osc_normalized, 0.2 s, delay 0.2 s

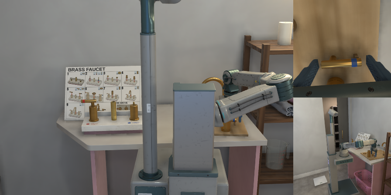R 476 -207 43, 5 0 -100, -2 -100 0, 94. Base. Camera -1300 52 706, 95 8 -29, 8 -100 -2

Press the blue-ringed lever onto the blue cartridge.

[0.000, 0.000, 0.000, 0.000, 0.000, 0.000, -0.01, 0.000, 0.000, 0.000]
